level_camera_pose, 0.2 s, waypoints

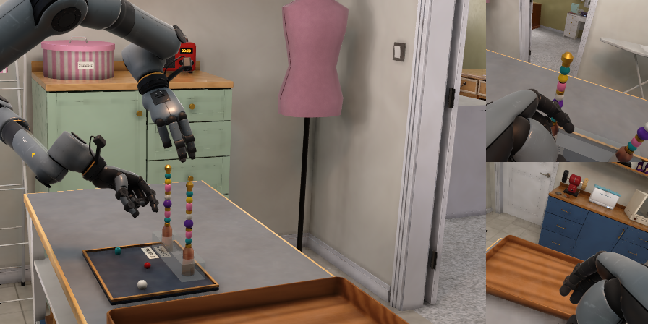R -109 322 1418, 28 96 9, 26 1 -96, 38, tips 17 20 124, 26 74 125, 6 74 125, -13 40 67. L -216 506 1580, 54 70 -47, -56 -12 -82, 26, tips 16 -18 123, 26 -75 125, 6 -44 75, -13 -40 67. Base. Camera 640, 1 23 97, 100 -4 0
R473580605528596509526501404038t500500500i500500500m500500500r500500500 L446627645554570453444488418026t500500500i500500500m500500500r500500500 B500500500

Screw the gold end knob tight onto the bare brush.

R472579602531594510531500405037t501500500 L446627645554570453444488418025i500501499
